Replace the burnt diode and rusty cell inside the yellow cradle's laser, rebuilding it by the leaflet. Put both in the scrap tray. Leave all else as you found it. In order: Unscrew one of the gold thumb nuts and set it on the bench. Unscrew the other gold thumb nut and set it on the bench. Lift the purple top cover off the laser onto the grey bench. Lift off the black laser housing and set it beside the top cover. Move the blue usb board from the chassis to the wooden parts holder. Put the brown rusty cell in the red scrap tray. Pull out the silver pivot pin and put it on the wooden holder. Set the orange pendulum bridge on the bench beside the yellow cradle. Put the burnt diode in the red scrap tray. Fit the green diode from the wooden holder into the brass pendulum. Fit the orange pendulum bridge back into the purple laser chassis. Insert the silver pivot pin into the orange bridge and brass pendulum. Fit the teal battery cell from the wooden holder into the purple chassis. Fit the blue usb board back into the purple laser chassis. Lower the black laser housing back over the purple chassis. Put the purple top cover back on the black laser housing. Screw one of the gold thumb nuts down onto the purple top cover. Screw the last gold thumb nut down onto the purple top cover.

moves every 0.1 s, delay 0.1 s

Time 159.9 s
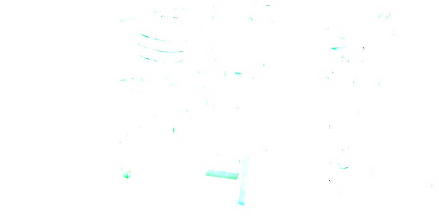C521 R576561526500600500578500562128e648506545 L518585452500600500518500402017e497523380

L500504500501500501500
hold
L500501500500500500500
hold
hold
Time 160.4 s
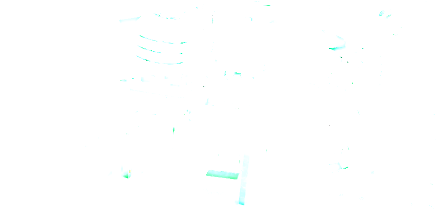C521 R576561526500600500578500562128e648506545 L518587452500600500518500402017e497524380

L500501500500500500510
L500501500500500500508
hold
hold
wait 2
L500498500
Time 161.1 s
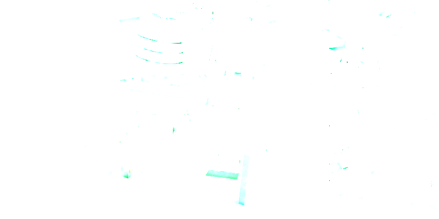C521 R576561526500600500578500562128e648506545 L518587452500600500518500402027e497524380

L500494500
L500488500
L500480500
L500473500
L500469500
